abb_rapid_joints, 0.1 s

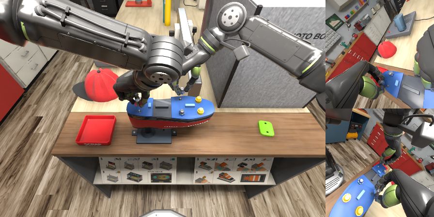R joints 85 33 -74 85 115 -78 -51, 476 -63 1040, -1 3 -100, -21 98 4, 12, tips 15 32 124, 24 59 126, 6 59 125, -10 43 56, -22 42 51. L joints 120 13 -111 112 89 -99 142, 425 73 1040, 1 3 -100, -64 -77 -3, 11, tips 15 -33 124, 24 -59 125, 6 -60 125, -10 -43 56, -22 -42 51. Torso joints 428. Base. Head 0 50. Camera 101 -1 1393, 64 0 -77, 0 -100 0
T_ROB_R: MoveAbsJ [85.1,33.3,-74.0,85.3,114.8,-77.8,-50.9], vmax, fine, tool0;
T_ROB_R: g_MoveTo 11.6;
T_ROB_R: Set_thumb [15.0,32.3,124.2];
T_ROB_R: Set_index [24.1,59.0,125.6];
T_ROB_R: Set_middle [6.3,58.8,125.1];
T_ROB_R: Set_ring [-10.0,43.2,56.1];
T_ROB_R: Set_little [-22.0,42.3,50.9];
T_ROB_L: MoveAbsJ [119.6,12.9,-111.2,111.8,88.9,-98.5,141.8], vmax, fine, tool0;
T_ROB_L: g_MoveTo 11.5;
T_ROB_L: Set_thumb [14.6,-32.7,124.2];
T_ROB_L: Set_index [23.6,-58.9,125.4];
T_ROB_L: Set_middle [5.5,-59.5,125.1];
T_ROB_L: Set_ring [-10.4,-42.9,55.7];
T_ROB_L: Set_little [-21.9,-41.5,50.8];
Set_torso [428.3];
Set_base [0.0,0.0,0.0];
Set_head [0.0,50.0];

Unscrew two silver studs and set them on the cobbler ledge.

T_ROB_R: MoveAbsJ [85.2,34.2,-73.8,85.7,114.6,-77.4,-49.8], vmax, fine, tool0;
T_ROB_R: g_MoveTo 0.0;
T_ROB_R: Set_thumb [17.3,42.9,121.0];
T_ROB_R: Set_index [22.7,52.1,123.3];
T_ROB_R: Set_middle [6.3,55.1,123.7];
T_ROB_R: Set_ring [-10.1,43.4,56.0];
T_ROB_R: Set_little [-21.7,42.3,50.8];
T_ROB_L: MoveAbsJ [119.8,14.3,-111.4,112.7,87.5,-97.6,139.4], vmax, fine, tool0;
T_ROB_L: g_MoveTo 0.0;
T_ROB_L: Set_thumb [13.2,-42.7,120.7];
T_ROB_L: Set_index [23.3,-53.3,124.1];
T_ROB_L: Set_middle [5.5,-53.8,122.5];
T_ROB_L: Set_ring [-10.7,-43.2,55.3];
T_ROB_L: Set_little [-21.5,-41.5,50.8];
